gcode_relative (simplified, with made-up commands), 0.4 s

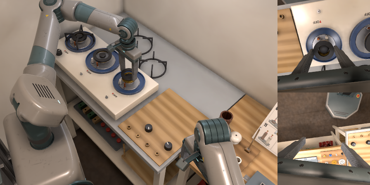R 432 -261 274, 0 0 -100, 0 100 0, 128. L 494 369 126, -1 0 -100, -28 96 0, 72. Base. Camera 108 -522 1135, 28 58 -77, 90 -44 0

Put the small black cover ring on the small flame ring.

T2 G91 G1 X0.3 Y0.6 Z-13.4 A0.0 B0.0 C0.0 S62.2
